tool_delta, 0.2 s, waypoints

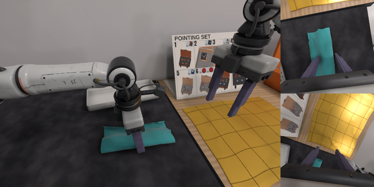R 251 276 325, 0 100 0, 42 0 -91, 70. L -6 402 286, 14 99 3, 19 0 -98, 64. Base. Camera 418, 0 59 81, 100 0 0

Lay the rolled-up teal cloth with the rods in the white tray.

R500500500 L500500500500500500493 B500500500
